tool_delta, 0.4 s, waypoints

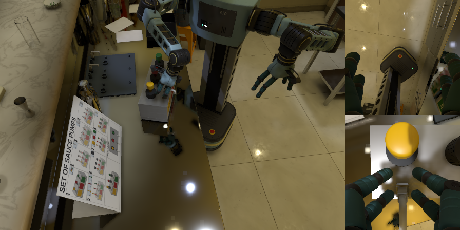R -53 822 770, -36 93 7, 16 -1 99, 26, tips 18 -21 131, 19 21 131, -19 20 131, -19 -21 131. L 381 663 633, 0 100 1, -96 0 -27, 112, tips 19 66 131, 19 -66 131, -19 -66 131, -19 66 131. Base. Camera 1000, 0 80 60, 100 0 0

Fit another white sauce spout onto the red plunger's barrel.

R545510441500501499500t500500500i500500500m500500500r500500499 L500500500 B500500500
